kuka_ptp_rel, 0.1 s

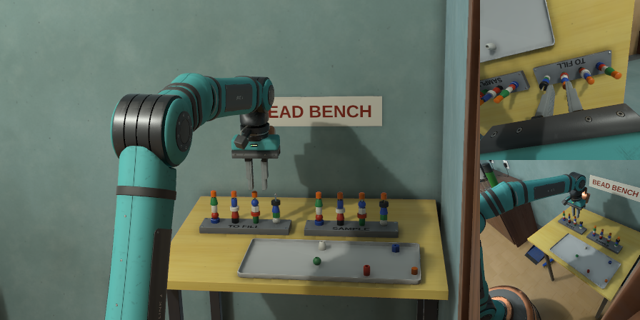R joints 26 17 84 0 78 -8, 752 -341 121, 0 0 -100, 31 95 0, 22. Camera -1025 -99 757, 95 -11 -30, -13 -99 -5

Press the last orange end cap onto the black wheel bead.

PTP_REL {A1 1.57, A2 -0.71, A3 0.97, A4 0.01, A5 -0.25, A6 -1.57}
